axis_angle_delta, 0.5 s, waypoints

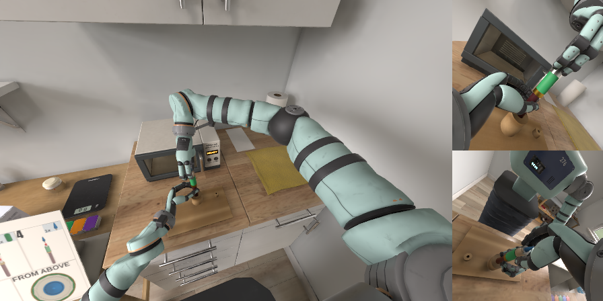R 443 -22 309, -3 -4 -100, -92 39 1, 24, tips 13 21 105, 20 58 105, 5 57 105. L 439 -24 225, 26 -96 -7, -97 -26 0, 9, tips 13 -28 106, 19 -50 104, 3 -50 102. Base. Camera 115 -26 673, 71 -24 -66, -30 -95 2

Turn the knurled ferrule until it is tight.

right position: 0.0 0.1 0.2; rotation: 0.02 0.04 1.00 64.2; gripper: 2.6; thumb: 0.0 -0.1 0.0; index: 0.0 0.0 0.0; middle: 0.0 0.1 0.1
left position: 0.0 0.1 0.0; rotation: -0.66 0.72 -0.20 0.1; gripper: 0.0; thumb: 0.1 -1.9 -0.7; index: -0.1 0.8 -0.3; middle: 0.0 0.9 -0.4
